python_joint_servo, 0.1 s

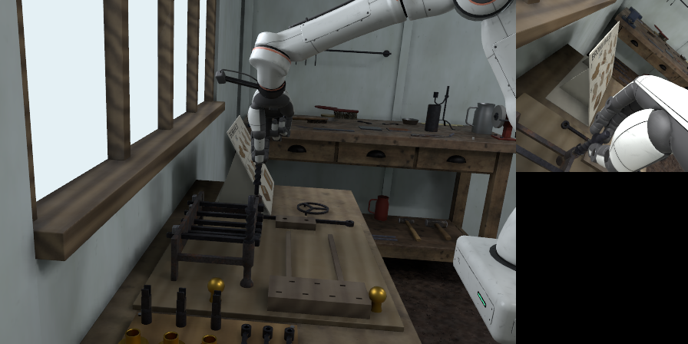R joints 13 23 91 -61 70 72, 649 -257 216, 0 -1 -100, 11 -99 1, 11, tips 21 50 176, 34 84 178, 9 81 178, -14 61 79, -31 60 72. Torso joints 511. Base. Camera 476 891 481, 15 -96 -26, -98 -16 5
arm.servo_j([0.222, 0.408, 1.588, -1.066, 1.220, 1.249])
arm.gripper.move(0.011)
arm.move_thumb(0.021, 0.050, 0.176)
arm.move_index(0.034, 0.084, 0.178)
arm.move_middle(0.009, 0.081, 0.178)
arm.move_ring(-0.014, 0.061, 0.079)
arm.move_little(-0.031, 0.060, 0.072)
torso.move(0.511)
base.move(0.000, 0.000, 0.000)

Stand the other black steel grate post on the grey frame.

arm.servo_j([0.217, 0.414, 1.592, -1.086, 1.225, 1.260])
arm.gripper.move(0.000)
arm.move_thumb(0.022, 0.065, 0.171)
arm.move_index(0.032, 0.075, 0.175)
arm.move_middle(0.009, 0.073, 0.175)
arm.move_ring(-0.014, 0.061, 0.080)
arm.move_little(-0.030, 0.060, 0.072)
